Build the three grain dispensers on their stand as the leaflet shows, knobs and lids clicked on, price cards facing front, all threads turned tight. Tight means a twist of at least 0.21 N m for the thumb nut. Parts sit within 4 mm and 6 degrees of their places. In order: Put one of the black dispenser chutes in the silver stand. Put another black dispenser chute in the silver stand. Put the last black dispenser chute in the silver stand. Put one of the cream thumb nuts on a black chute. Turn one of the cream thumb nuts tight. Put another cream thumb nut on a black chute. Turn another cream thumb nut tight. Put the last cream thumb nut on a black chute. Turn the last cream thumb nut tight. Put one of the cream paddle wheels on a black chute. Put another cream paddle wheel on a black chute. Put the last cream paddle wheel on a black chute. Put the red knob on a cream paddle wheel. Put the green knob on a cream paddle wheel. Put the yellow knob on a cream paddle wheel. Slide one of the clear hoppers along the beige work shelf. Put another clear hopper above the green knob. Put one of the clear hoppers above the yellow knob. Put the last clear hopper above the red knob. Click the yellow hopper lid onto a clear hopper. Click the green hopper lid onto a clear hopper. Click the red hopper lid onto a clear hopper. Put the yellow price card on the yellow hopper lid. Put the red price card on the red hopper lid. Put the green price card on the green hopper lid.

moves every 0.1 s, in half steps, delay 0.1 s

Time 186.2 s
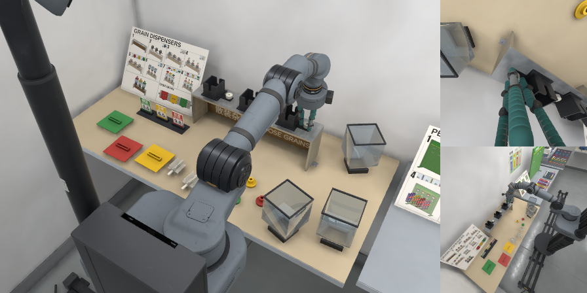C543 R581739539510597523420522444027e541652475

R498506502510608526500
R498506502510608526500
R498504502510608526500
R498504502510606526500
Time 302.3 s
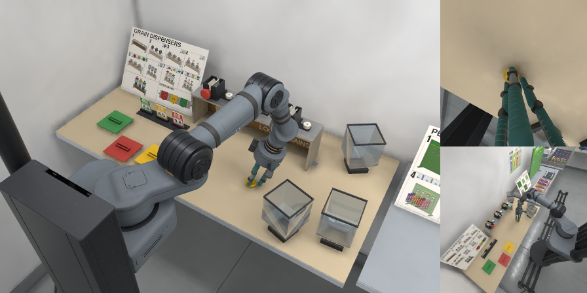C543 R532780505475596511578513561028e529658476

hold
hold
hold
hold
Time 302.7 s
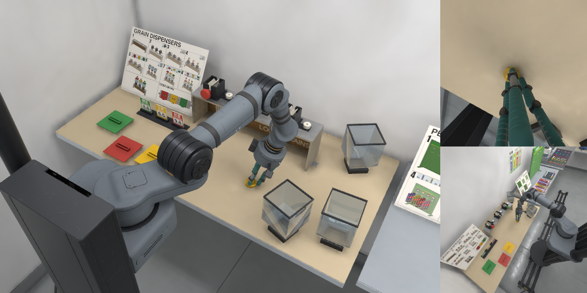C543 R532780505475596511578513561024e529658476

hold
R500484500494500487500
R500470498490500474500
R498472500486500470500
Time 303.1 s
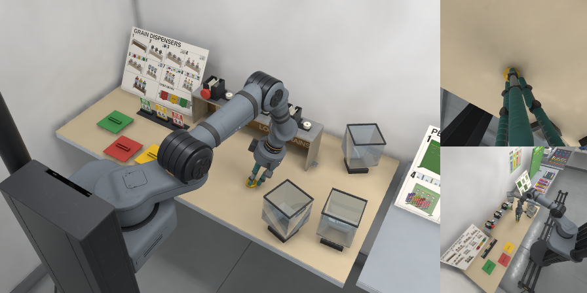C543 R532779505478597510579511560024e527656477

R496482501486500472500
R497488504486500472500
R495488503486500472500
R493490503486500470500
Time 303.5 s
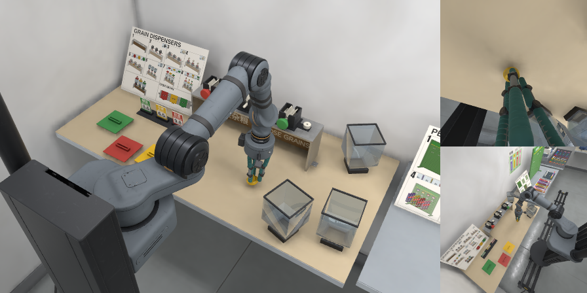C543 R531774505499600501580500560024e517647485

R493492505486500470500
R493494507488500470500
R495494507489500468500
R491492507484500461500
